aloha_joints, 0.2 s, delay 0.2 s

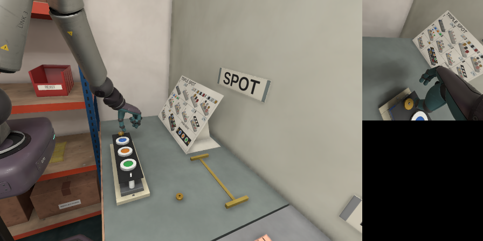R joints -2 30 32 131 43 -20 -48, 404 219 104, 0 1 -100, 88 47 0, 42, tips 16 18 124, 23 76 125, 6 76 125, -10 40 66, -21 39 59. Torso joints 701. Base. Camera 319 -479 472, 40 81 -43, 91 -40 7
[-0.028, 0.516, 0.567, 2.284, 0.745, -0.347, -0.844, 0.44, 0.016, 0.018, 0.124, 0.023, 0.076, 0.125, 0.006, 0.076, 0.125, -0.010, 0.040, 0.066, -0.021, 0.039, 0.059, 0.701, 0.000, 0.000, 0.000]

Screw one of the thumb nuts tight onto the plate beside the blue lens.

[0.233, 0.545, 0.760, 2.357, 0.376, -0.250, -0.858, 0.36, 0.015, 0.024, 0.124, 0.023, 0.070, 0.125, 0.006, 0.070, 0.125, -0.010, 0.040, 0.066, -0.021, 0.039, 0.059, 0.701, 0.000, 0.000, 0.000]
